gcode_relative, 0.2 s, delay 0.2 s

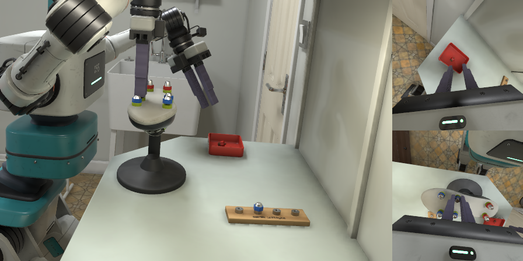R 290 -157 223, 0 0 -100, -6 100 0, 17. L 441 158 140, 50 -11 -86, 65 -61 45, 30. Base. Camera 461 -1227 450, -3 96 -28, 100 6 8

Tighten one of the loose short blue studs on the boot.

T1 G91 G1 X0.0 Y0.5 Z0.0 A0.0 B0.0 C-16.5 S0.0
